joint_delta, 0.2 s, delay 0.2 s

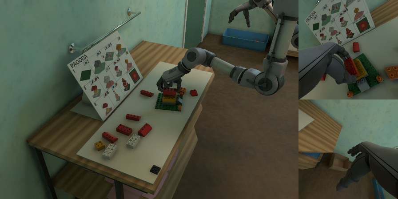R joints -6 6 135 0 -91 0, 401 -303 993, 1 -10 -100, 100 1 1, 96, tips 15 -12 123, 26 105 124, 5 106 125, -16 106 122, -40 102 103. L joints -10 9 106 -11 -65 36, 422 364 847, 0 -1 -100, -86 -50 0, 57, tips 14 -10 124, 24 -83 125, 5 -83 125, -12 -43 55, -28 -40 51. Torso joints 534. Base. Camera -202 1265 1583, 52 -62 -59, -77 -64 0

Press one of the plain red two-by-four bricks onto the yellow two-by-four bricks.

Rt500500500i500500500r500500500 L498498486495517504485t504466493i499518498m500517496r500500500l500500500 B500500500
